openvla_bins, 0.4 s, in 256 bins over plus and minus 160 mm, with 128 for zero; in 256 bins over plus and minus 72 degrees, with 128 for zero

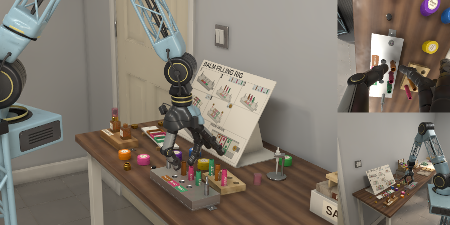R 45 141 1502, 4 95 32, 81 -22 54, 27, tips 0 -26 176, 30 119 162, 0 24 178, -30 117 164. Base. Camera 1452, 0 -96 -30

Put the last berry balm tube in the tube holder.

144 95 110 128 119 125 45 128 128 128 128 129 127 128 128 128 128 133 124 128 128 128
